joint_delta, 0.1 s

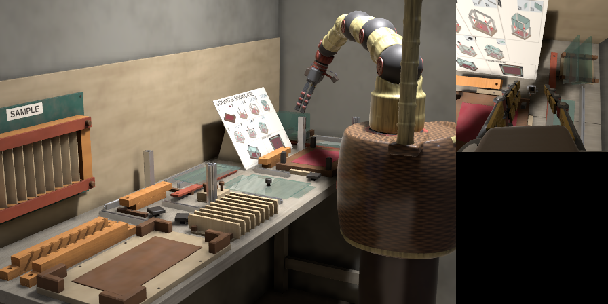R joints 60 71 4 35 23 60 -72, 566 -726 1049, 38 1 -93, 5 -100 0, 56. Torso joints 394. Base. Camera -314 1939 1556, 41 -88 -25, -91 -42 -1

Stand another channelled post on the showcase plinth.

R499496508509499481516500
